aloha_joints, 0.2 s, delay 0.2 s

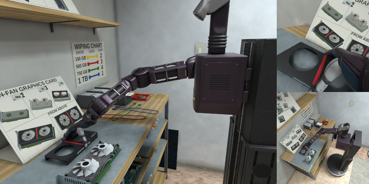R joints 83 -3 -109 60 50 -45 99, 618 149 23, 6 34 -94, 100 -9 3, 81, tips 13 -18 99, 18 94 102, 3 93 104, -10 95 99, -23 97 79. Torso joints 653. Base. Camera 176 749 442, 23 -93 -27, -97 -23 -3
[1.443, -0.049, -1.905, 1.048, 0.874, -0.793, 1.736, 1.00, 0.013, -0.018, 0.099, 0.018, 0.094, 0.102, 0.003, 0.093, 0.104, -0.010, 0.095, 0.099, -0.023, 0.097, 0.079, 0.653, 0.000, 0.000, 0.000]

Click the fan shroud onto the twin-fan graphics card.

[1.483, -0.018, -1.815, 1.109, 0.901, -0.879, 1.678, 1.00, 0.013, -0.003, 0.104, 0.017, 0.081, 0.105, 0.003, 0.085, 0.105, -0.010, 0.092, 0.100, -0.023, 0.096, 0.080, 0.652, 0.000, 0.000, 0.000]
